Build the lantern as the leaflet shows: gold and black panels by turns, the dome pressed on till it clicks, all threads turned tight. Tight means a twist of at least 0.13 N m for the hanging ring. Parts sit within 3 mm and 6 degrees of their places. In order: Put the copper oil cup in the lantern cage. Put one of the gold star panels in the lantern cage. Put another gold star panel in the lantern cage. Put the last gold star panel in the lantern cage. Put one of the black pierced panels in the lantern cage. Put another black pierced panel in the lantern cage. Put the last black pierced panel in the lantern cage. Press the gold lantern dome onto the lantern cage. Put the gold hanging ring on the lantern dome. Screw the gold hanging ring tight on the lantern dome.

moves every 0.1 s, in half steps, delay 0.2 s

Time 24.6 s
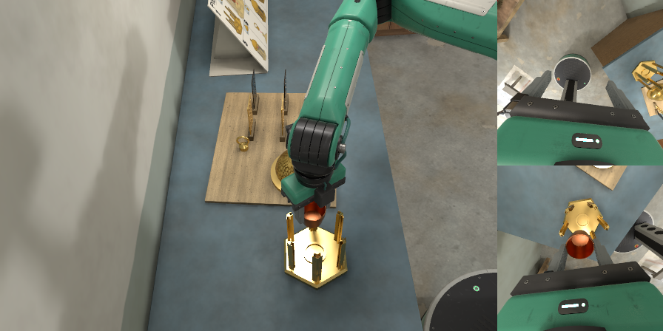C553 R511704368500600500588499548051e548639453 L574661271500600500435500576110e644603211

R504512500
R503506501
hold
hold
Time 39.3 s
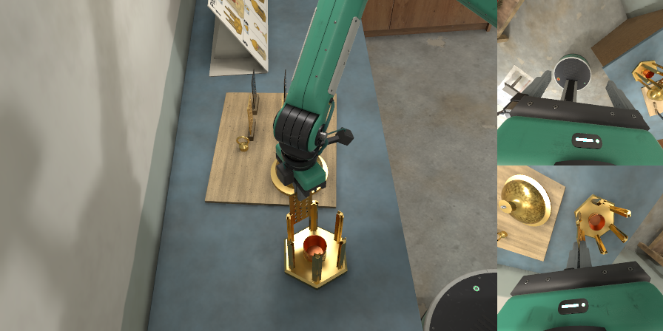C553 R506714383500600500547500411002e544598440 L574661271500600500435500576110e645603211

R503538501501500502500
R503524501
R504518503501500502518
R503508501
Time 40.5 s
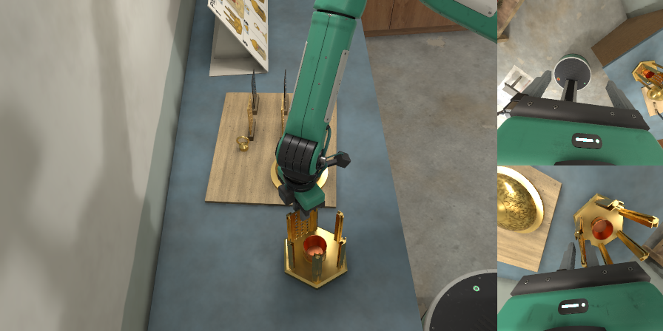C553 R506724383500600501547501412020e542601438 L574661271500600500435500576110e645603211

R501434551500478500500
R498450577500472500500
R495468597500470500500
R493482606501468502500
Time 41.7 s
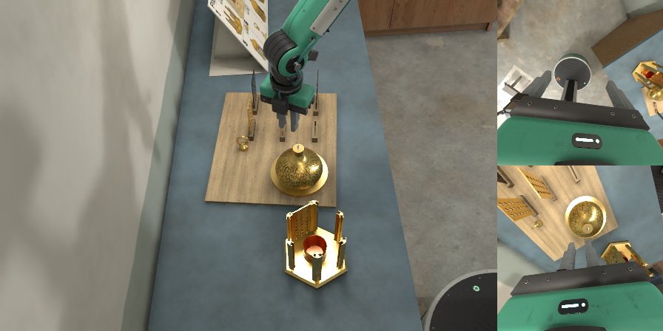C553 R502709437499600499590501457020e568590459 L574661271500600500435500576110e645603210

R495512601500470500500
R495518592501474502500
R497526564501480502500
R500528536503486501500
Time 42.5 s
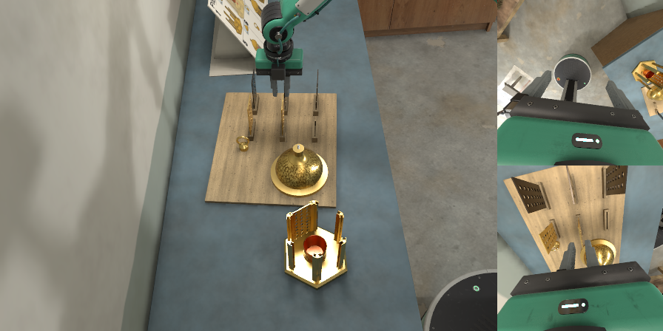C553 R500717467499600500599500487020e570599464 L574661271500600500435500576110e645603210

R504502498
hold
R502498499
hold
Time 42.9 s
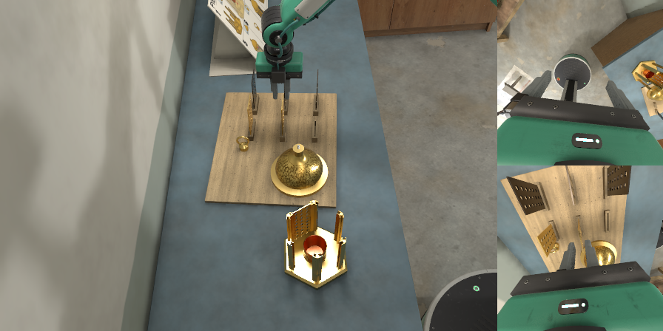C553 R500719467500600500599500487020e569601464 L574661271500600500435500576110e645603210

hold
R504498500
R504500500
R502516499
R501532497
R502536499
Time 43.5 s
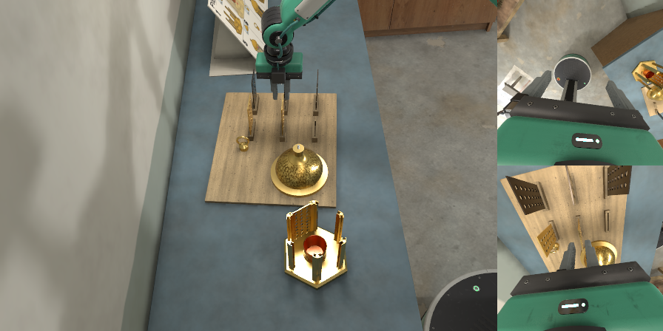C553 R500719467500600500599500487020e568601464 L574661271500600500435500576110e645603210

R501528502
R504524498
R504516498
R504508500
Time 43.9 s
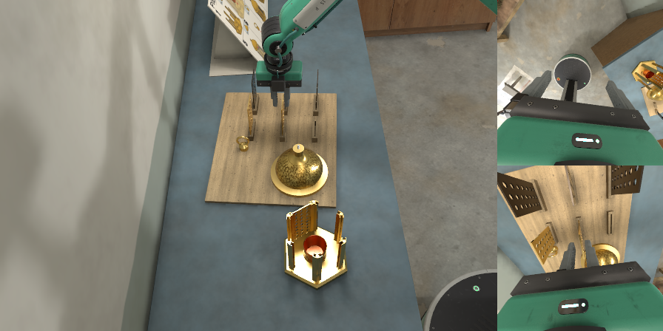C553 R499727467500600499599500487020e565607464 L574661271500600500435500576110e645603210

hold
hold
R502496499501500502480
hold
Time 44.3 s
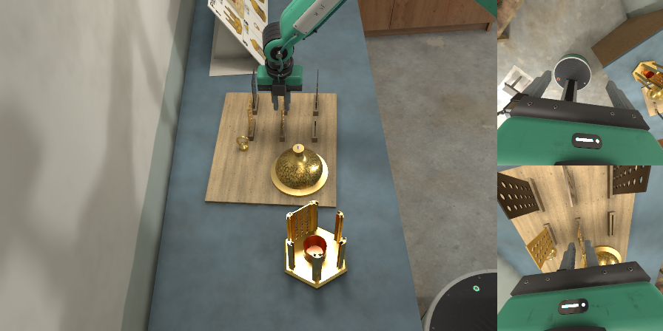C553 R500729467500600500599500487020e565607464 L574661271500600500435500576110e645603210

R503496501500500500500
hold
hold
hold
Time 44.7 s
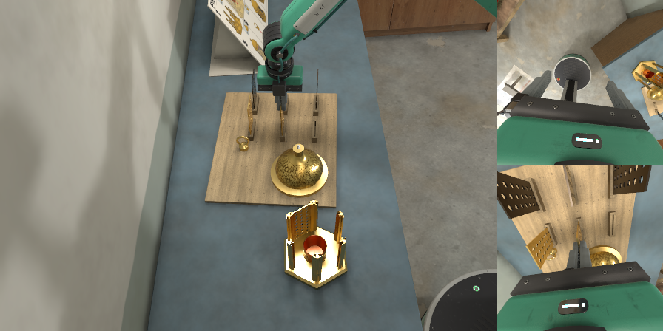C553 R499729467499600500599501487002e565607464 L574661271500600500435500576110e645603210

R504476498
R504452498500498500500
R504428494500492500500
R504414487500486500500
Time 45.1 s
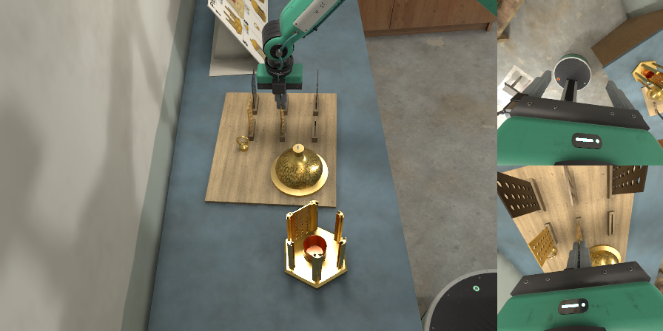C553 R499726467500600500599500487002e565606464 L574661271500600500435500576110e645603210

R505404470500480500500
R504406451500476500500
R505418430500474500500
R508434418500472500500
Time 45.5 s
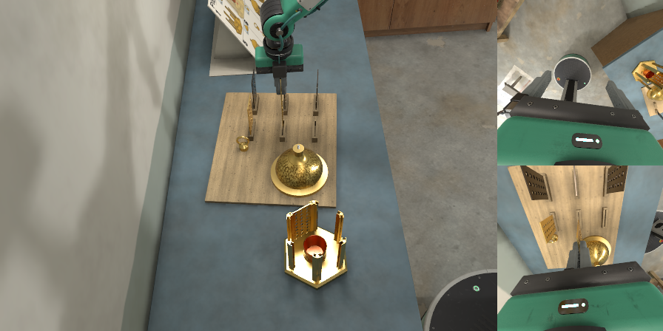C553 R500708462499600500600501499002e571596464 L574661271500600500435500576110e645603210

R510448408500472500500
R509456402498470501500
R509466397497470499500
R510474394499470498500
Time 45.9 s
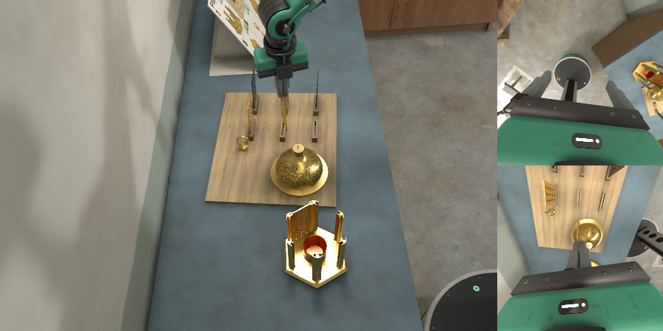C553 R501695441499600500597501522002e575587461 L574661271500600500435500576110e645603210

R510480392500468500500
R510484392498468501500
R510490394498470501500
R510492394500470500500
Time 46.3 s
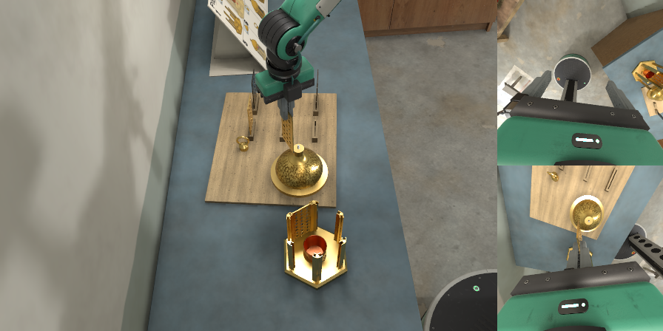C553 R502691422500600501591500542002e573587460 L574661271500600500435500576110e645603210

R510494394500470500500
R510494392497470499500
R510494392497470499500
R509494397500472500500
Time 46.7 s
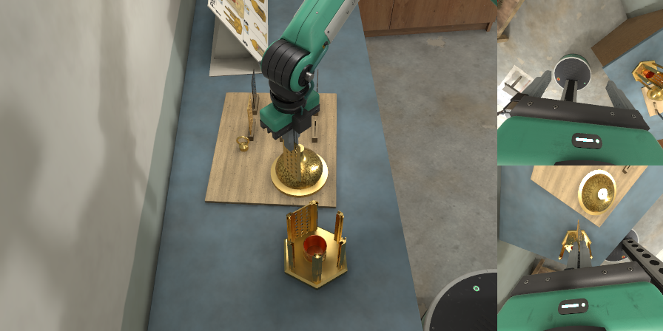C553 R503690396500600500577500563002e562597457 L574661271500600500435500576110e645603211

R508494418500478500500
R507496443498486501500
R506494454498490501500e471524479
R509494455498490501500e470460459
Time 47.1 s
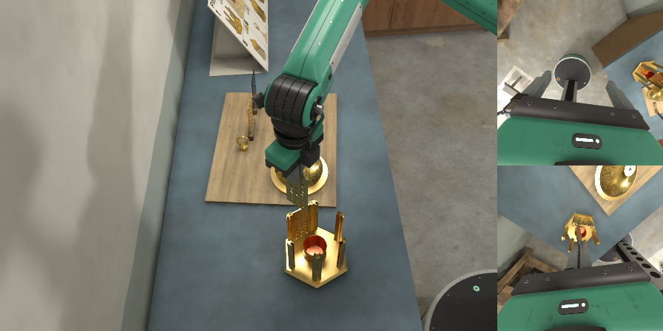C553 R504689378501600501566499575002e552616455 L574661271500600500435500576110e645603211

R509494442498486501500
R507494425500482500500
R506500428500484500500
R505506448498488501500
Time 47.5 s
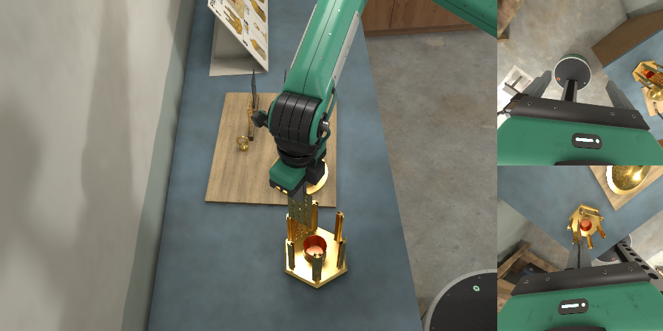C553 R505689368500600501559499581002e547608449 L574661271500600500435500576110e645603210

R504510473
R504512494498498501500
R505510502
R504506500
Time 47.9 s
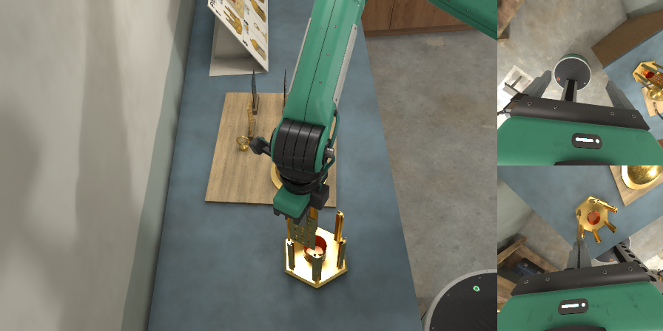C553 R505692358500600500553499585002e541600436 L574661271500600500435500576110e644603211

R504502498
R502500499
hold
hold
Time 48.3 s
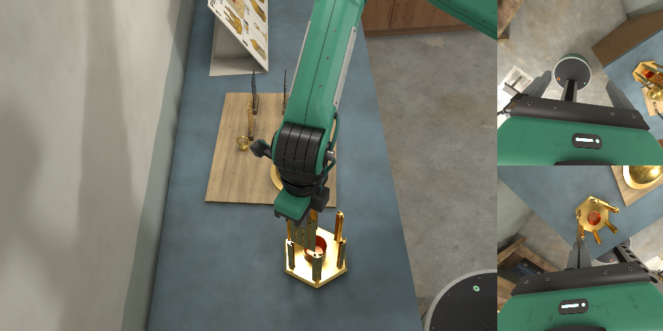C553 R505694358500600500553500585002e540600436 L574661271500600500435500576110e645603211

hold
hold
hold
R504500498
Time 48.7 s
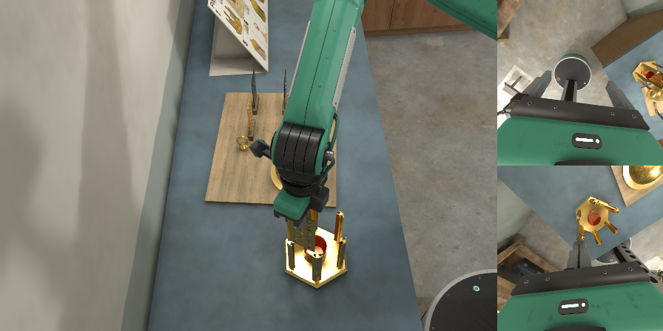C553 R505694358500600500553500585002e541600436 L574661271500600500435500576110e645603211

R505506497
R504508500
R504506500
R504506500
R504508500
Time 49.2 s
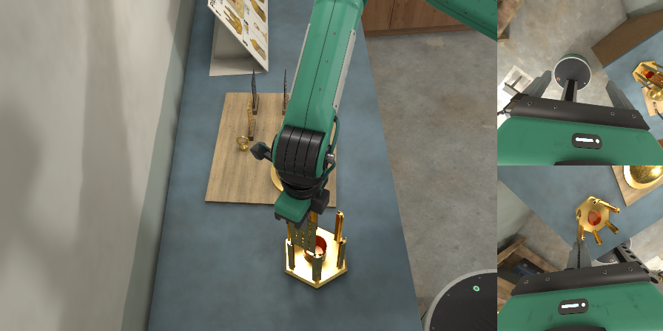C553 R505695358500600500553499585002e540600435 L574661271500600500435500576110e645603211

R503508501
R503506501
R503504501
R504500500
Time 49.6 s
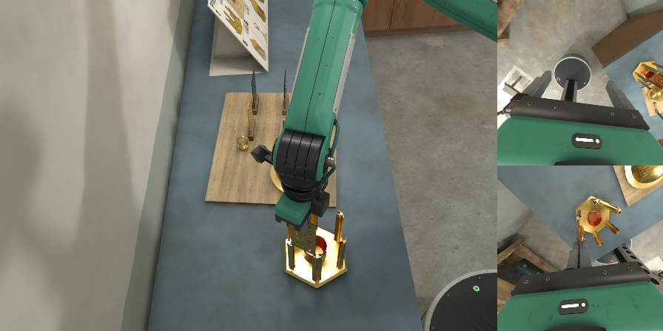C553 R505698358500600500553500585002e539600434 L574661271500600500435500576110e645603211

hold
hold
R503500501
R503518501
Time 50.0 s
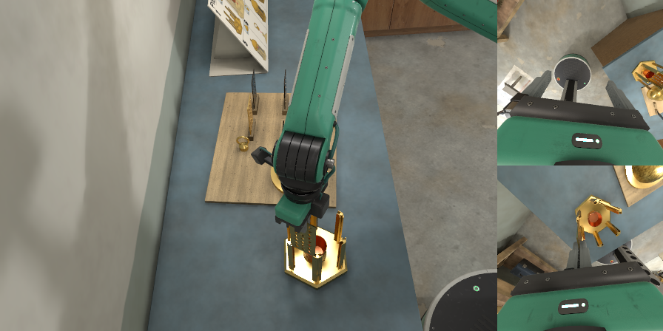C553 R505698358500600500553500585002e539601434 L574661271500600500435500576110e645603211

R503540501
R503564501
R503580501
R503582501
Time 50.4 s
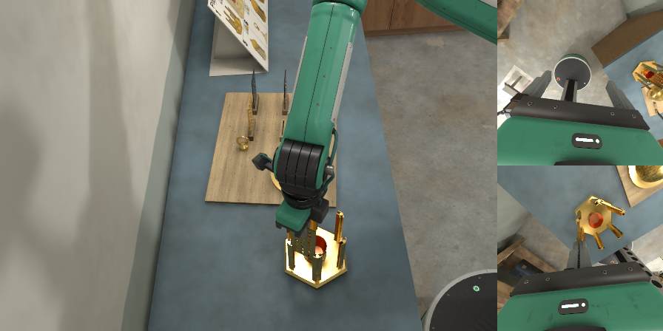C553 R505705358500600500553500585002e538601432 L574661271500600500435500576110e645603211

R503576501
R504556503e479524468
R504540503e485522479
R503524501
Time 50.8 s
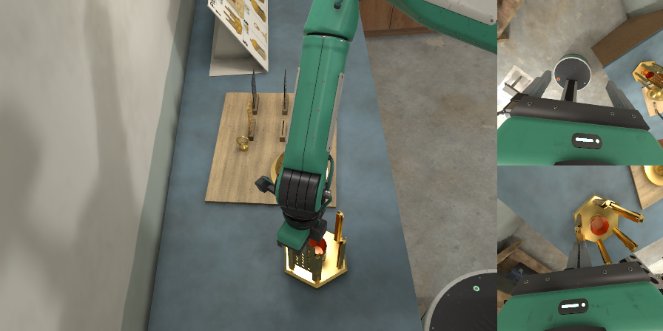C553 R505724358501600500553499585002e532607423 L574661271500600500435500576110e644603211

R503518501501500502518
hold
hold
R503496501500500500500
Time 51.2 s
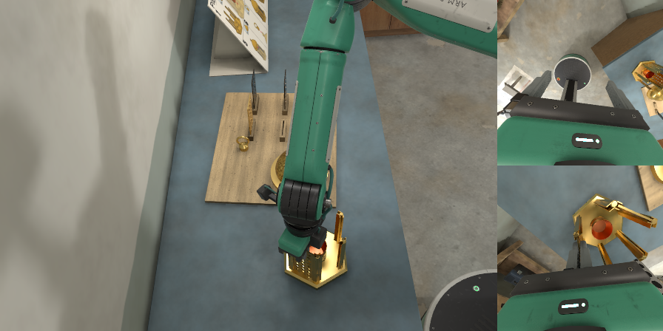C553 R505728358500600500553500585014e530609421 L574661271500600500435500576110e644603211

hold
hold
hold
R504472500
R503444501
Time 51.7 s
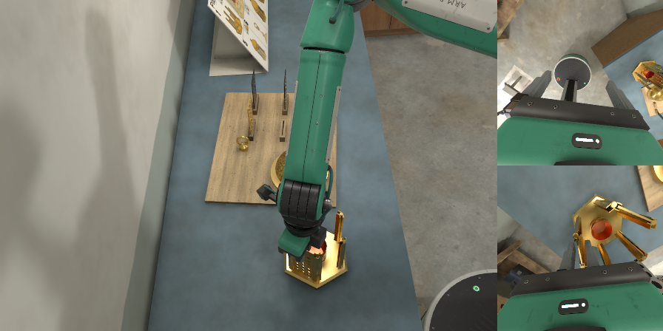C553 R505728358500600500553500585020e530609421 L574661271500600500435500576110e644603211

R503418505500508500500
R499404516500516500500
R493404539500522500500
R488416560500524500500
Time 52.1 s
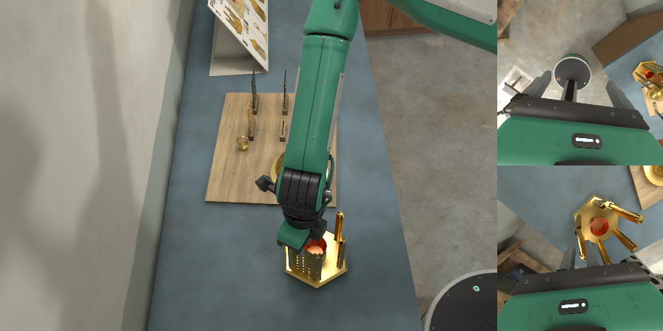C553 R505715359500600500556500583020e536604430 L574661271500600500435500576110e645603211

R486440570502522499500
R485460572502520499500e542560575
R486474570502520499500
R489486559502516499500e534558550
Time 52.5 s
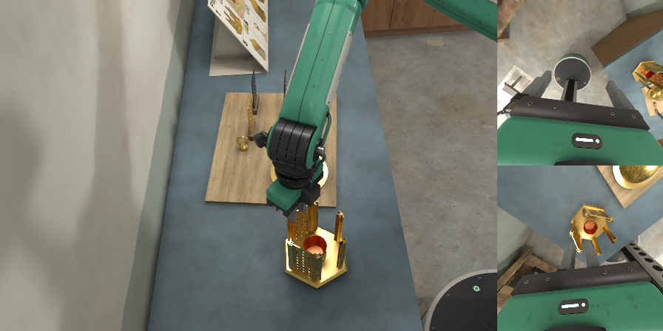C553 R502701369500600500567500574020e544607444 L574661271500600500435500576110e644603211

R490492552503514501500e523502524
R492494551503514501500e517452507
R491492554503514501500
R489498571500518500500
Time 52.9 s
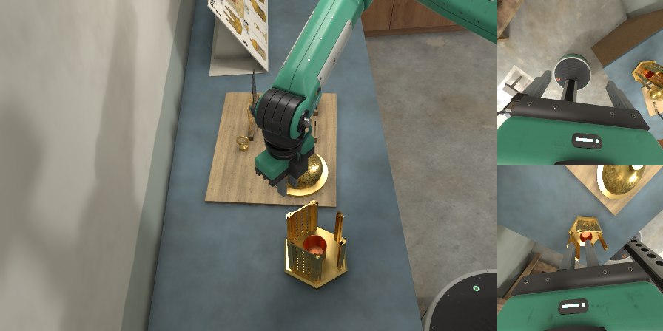C553 R498698383500600500577500564020e552614455 L574661271500600500435500576110e645603210

R481502592500526500500
R475506606500530500500
R476512608500530500500
R477516606500530500500
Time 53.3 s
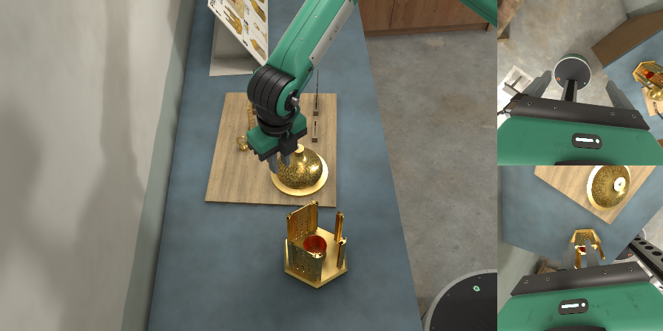C553 R495697397500600500585500553020e557604456 L574661271500600500435500576110e645603210

R477516606503532501500
R475516606503530501500
R475516606501530502500
R476518604500530500500
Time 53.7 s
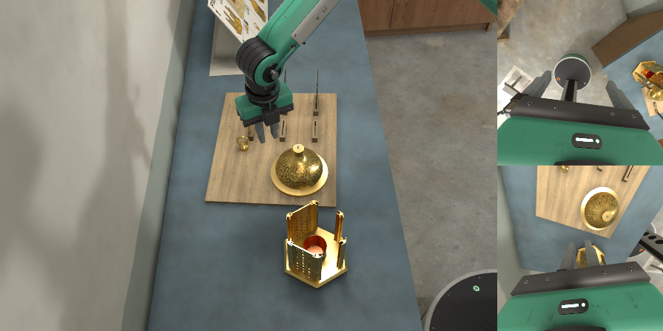C553 R490701420500600500595500532020e561599458 L574661271500600500435500576110e645603210

R476518604500528500500
R476518604501526502500
R477520606501526502500
R478524598503524501500
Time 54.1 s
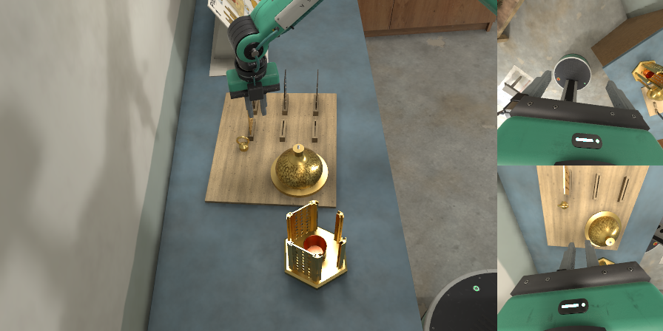C553 R484705443500600499599500511020e562601459 L574661271500600500435500576110e645603210

R481528590503522501500
R487532567500518500500
R494534541500512500500
R499528516
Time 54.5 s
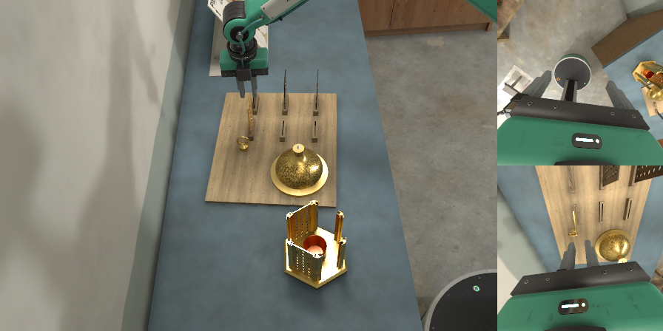C553 R478712466500600500600500491020e559611460 L574661271500600500435500576110e645603210

R502518504503502501500
R504510500
R504506500
R504504500
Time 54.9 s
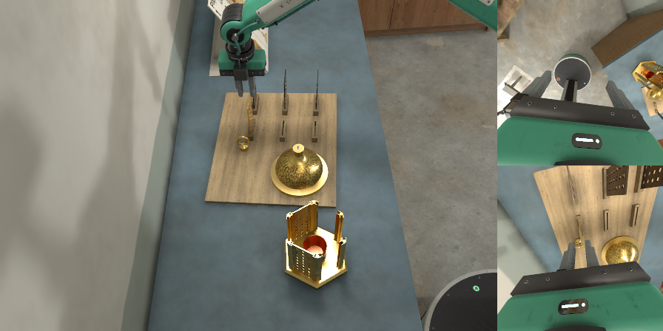C553 R477717470500600500599500487020e557615460 L574661271500600500435500576110e645603210

hold
hold
hold
R502516499
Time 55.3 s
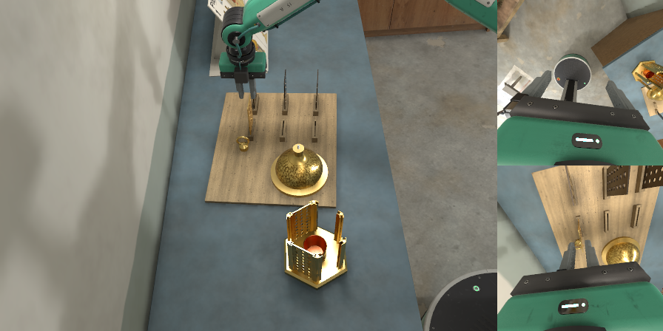C553 R477719470500600500599500487020e557616460 L574661271500600500435500576110e645603210

R501534497498500501500
R501540497
R502534499
R504526500
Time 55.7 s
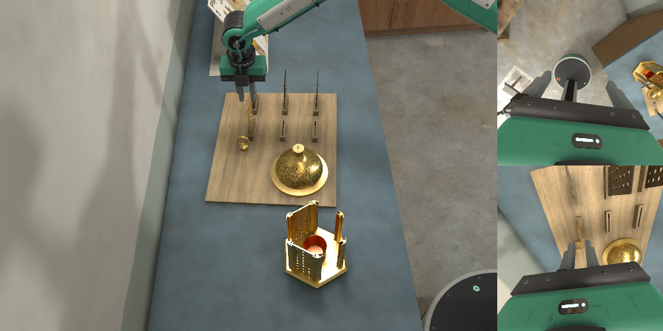C553 R477723469500600500599500487020e556620460 L574661271500600500435500576110e645603210

R504516500
R504506498
hold
hold
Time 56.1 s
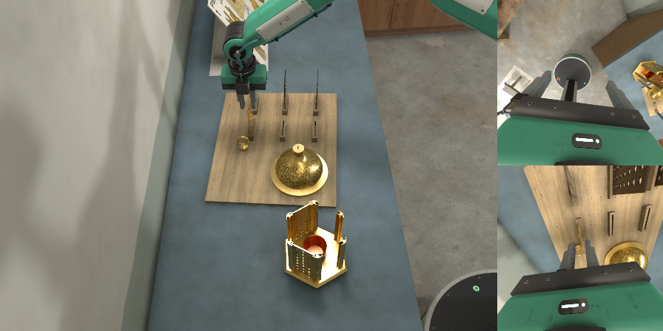C553 R477729470500600500599500487020e555623459 L574661271500600500435500576110e645603210

R503498501500500500480
hold
hold
hold
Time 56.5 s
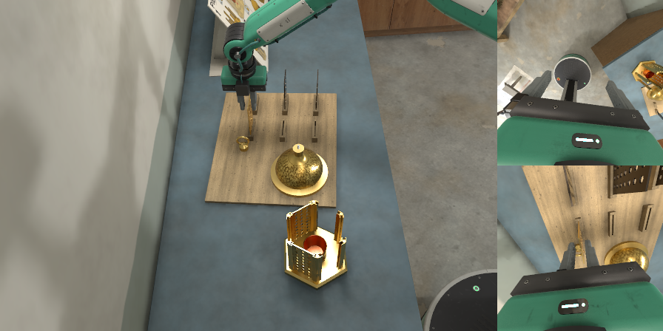C553 R477729469500600500599500487012e555624459 L574661271500600500435500576110e645603210

hold
hold
R504474500
R504450498
R508430489
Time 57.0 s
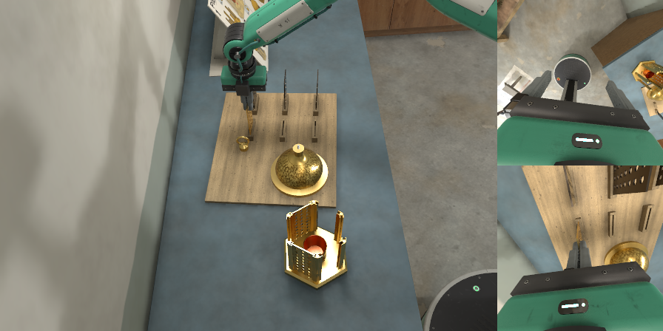C553 R477728470500600500599500487002e555623459 L574661271500600500435500576110e645603210

R515422477501498502500
R526420458
R537428436500498500500
R545442419
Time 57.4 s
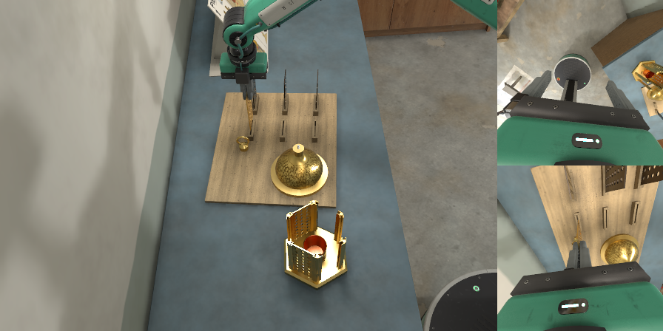C553 R478715466499600500599501488002e558613460 L574661271500600500435500576110e645603210

R547454411499498498500
R550464408499496498500
R550468408
R550472408498498501500
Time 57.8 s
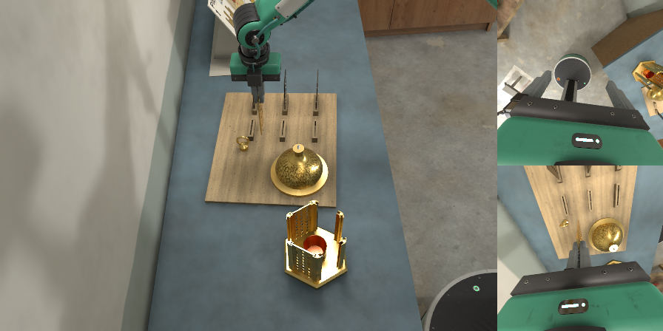C553 R487704449499600501599501489002e563597459 L574661271500600500435500576110e645603210

R550474408498498501500
R553476406499496498500
R552476407
R549476406500498500500
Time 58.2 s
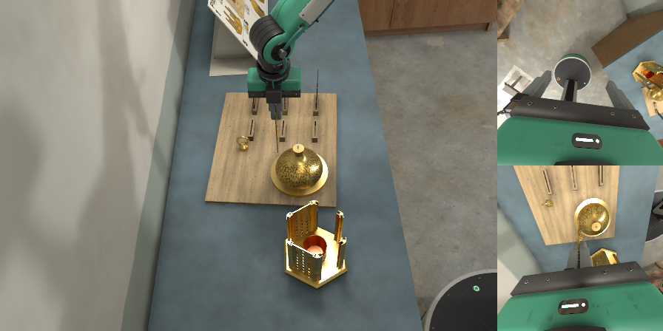C553 R497699429499600501600501491002e566587455 L574661271500600500435500576110e645603210

R551476405498498501500
R552474407
R552474407499498498500
R552474407499496498500e483482471
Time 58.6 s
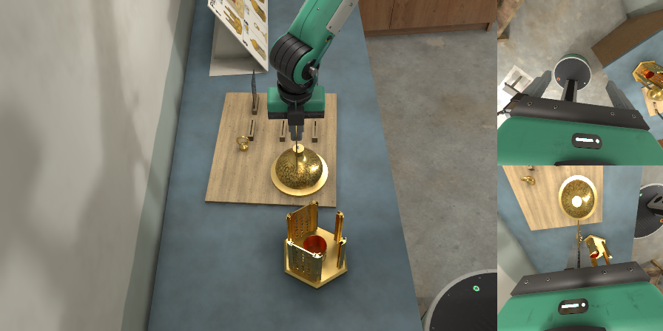C553 R509694406499600500600501493002e566579450 L574661271500600500435500576110e645603211

R551476405
R551476405500498500500
R549478410500498500500
R545486417
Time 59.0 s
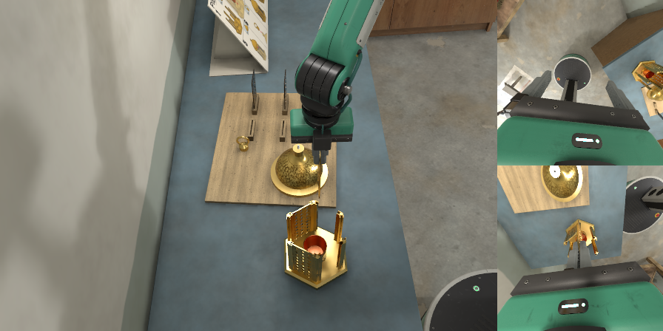C553 R518690389500600501600500495002e564575445 L574661271500600500435500576110e645603211

R541496426e468494458
R530508449e470498462
R519518470498498501500e473506473
R507520487e477512485
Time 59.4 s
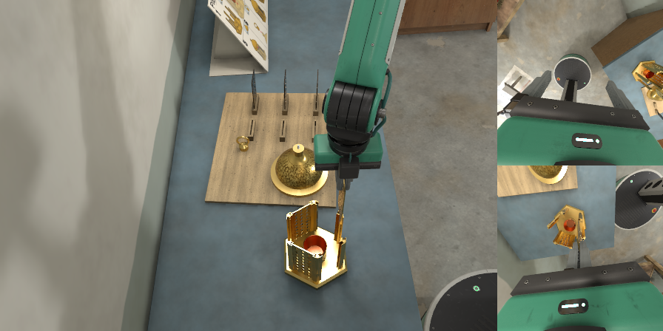C553 R526688372500600501600500496002e558573436 L574661271500600500435500576110e644603211

R504516498e482512491
R503510501e487508493
R504506500e491506491
R504502498500500500500
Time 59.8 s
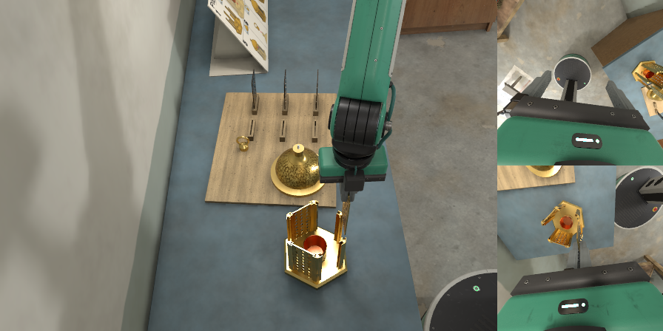C553 R527693370500600501600500497002e554574432 L574661271500600500435500576110e644603211

hold
R503498501
hold
hold
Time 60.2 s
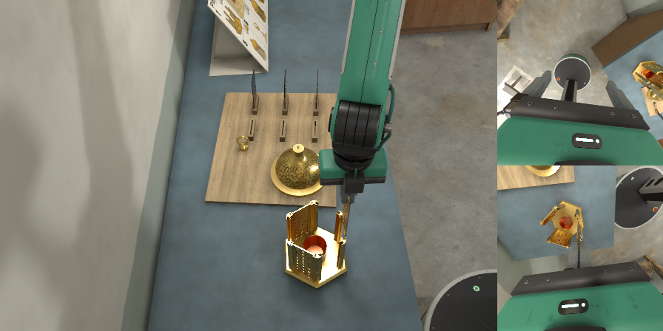C553 R528694369500600501600500497002e553574432 L574661271500600500435500576110e645603211

hold
hold
R503502501
R499506503500502500500
R499508503
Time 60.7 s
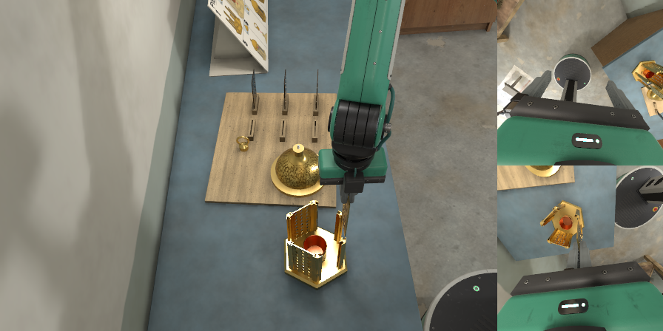C553 R527694369500600501600500497002e553574432 L574661271500600500435500576110e644603211

R503508501
R504508500
R504506500
R504506500
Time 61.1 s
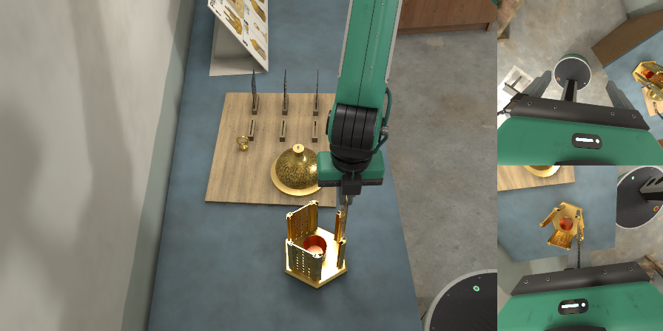C553 R527696370500600500600500496002e552576431 L574661271500600500435500576110e644603211

R504506500
R503504501
hold
hold
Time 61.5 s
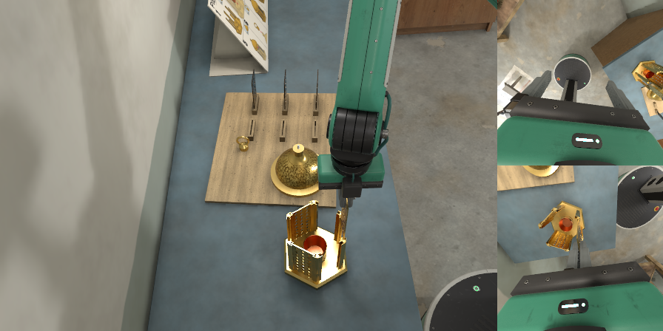C553 R527698370500600500600500496002e551576431 L574661271500600500435500576110e644603211

hold
R504518500
R504542498
R502566499
R500580500e450546463
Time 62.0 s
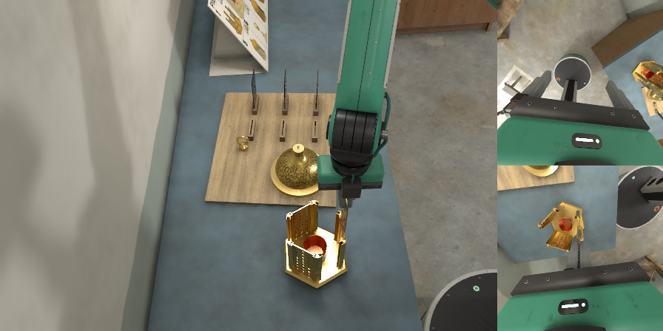C553 R527701370500600501600500496002e548579429 L575661271500600500435500576110e644603211

R503582501
R503574501
R503556501
R503540501
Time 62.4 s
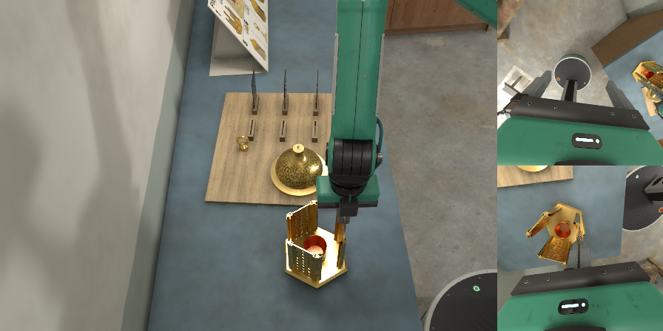C553 R527716370500600501600500496002e540586423 L574661271500600500435500576110e644603211

R503526501
R503518501500500500518
hold
R503500501
